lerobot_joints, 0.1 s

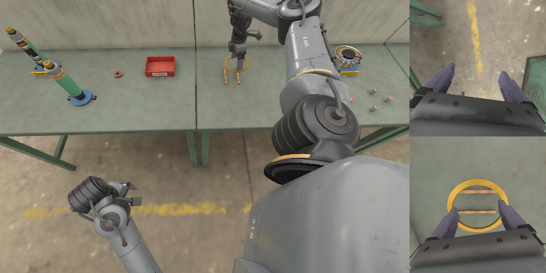R joints 96 89 -118 49 -76 10 24, 229 -809 103, -8 -3 -100, -47 89 1, 84. L joints 22 -10 -36 91 12 -115 26, 462 -35 85, 0 0 -100, 0 100 0, 94. Torso joints 444. Base. Head -73 64. Camera 178 -59 736, 12 -42 -90, -96 -29 0
{"right_j1.pos": 96.4, "right_j2.pos": 88.7, "right_j3.pos": -117.7, "right_j4.pos": 48.6, "right_j5.pos": -76.4, "right_j6.pos": 10.0, "right_j7.pos": 23.6, "right_grip.pos": 89, "left_j1.pos": 22.3, "left_j2.pos": -10.4, "left_j3.pos": -36.4, "left_j4.pos": 90.7, "left_j5.pos": 12.5, "left_j6.pos": -115.2, "left_j7.pos": 26.1, "left_grip.pos": 100, "t1.pos": 443.8, "forward.pos": 0.0, "left.pos": 0.0, "turn_left.pos": 0.0, "pan.pos": -73.4, "tilt.pos": 64.1}

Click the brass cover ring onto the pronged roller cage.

{"right_j1.pos": 97.7, "right_j2.pos": 99.0, "right_j3.pos": -113.0, "right_j4.pos": 57.0, "right_j5.pos": -78.4, "right_j6.pos": 3.9, "right_j7.pos": 21.1, "right_grip.pos": 100, "left_j1.pos": 22.4, "left_j2.pos": -10.4, "left_j3.pos": -36.5, "left_j4.pos": 90.6, "left_j5.pos": 12.5, "left_j6.pos": -115.1, "left_j7.pos": 26.1, "left_grip.pos": 100, "t1.pos": 443.9, "forward.pos": 0.0, "left.pos": 0.1, "turn_left.pos": 0.0, "pan.pos": -73.4, "tilt.pos": 64.1}
